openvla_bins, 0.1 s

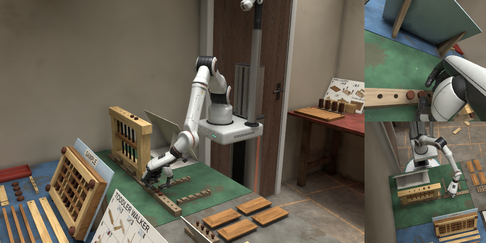R -125 328 1646, -8 95 29, -100 -7 -7, 15, tips 24 40 155, 24 92 157, 9 62 105, -14 57 94, -30 56 85. Base. Camera 1595, 0 -96 -29

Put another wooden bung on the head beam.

128 128 128 127 128 128 28 128 128 128 128 128 128 128 128 128 128 128 128 128 128 128 128 128 128
